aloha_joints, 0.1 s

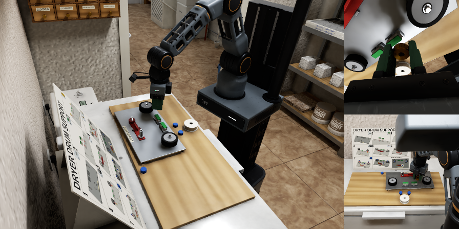R joints 3 21 105 0 53 -138, 505 -22 97, 3 0 -100, -71 -71 -2, 26. Torso joints 458. Camera 1056 629 657, -57 -58 -58, -74 67 6
[0.051, 0.367, 1.826, 0.003, 0.923, -2.408, 0.28, 0.458]

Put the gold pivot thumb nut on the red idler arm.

[0.090, 0.526, 1.589, 0.001, 1.012, -2.654, 0.17, 0.458]
